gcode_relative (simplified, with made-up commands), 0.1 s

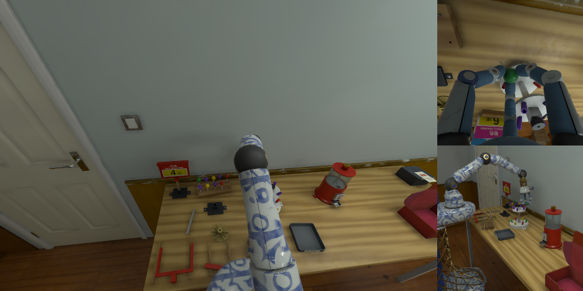R 640 -134 158, 6 -14 -99, -41 -90 10, 19, tips 0 -16 146, 16 9 146, -15 9 145. Base. Camera 27 141 845, 80 -9 -59, -12 -99 0

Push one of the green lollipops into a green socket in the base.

G91 G1 X-2.4 Y-20.2 Z0.9 A1.3 B1.1 C3.4 S3.8
M100 (index) 1.0 0.9 0.0
